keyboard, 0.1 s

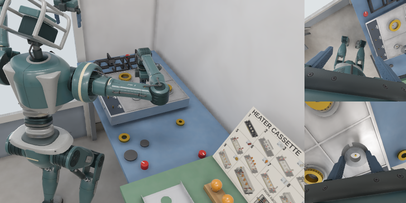R -5 903 1254, -1 100 -1, 19 -1 -98, 53. L -402 604 1379, 0 100 0, 97 0 -25, 110. Base. Camera 1066, 3 62 78, 100 -6 0

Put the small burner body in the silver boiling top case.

R> a8 f5 w1 e4 x10
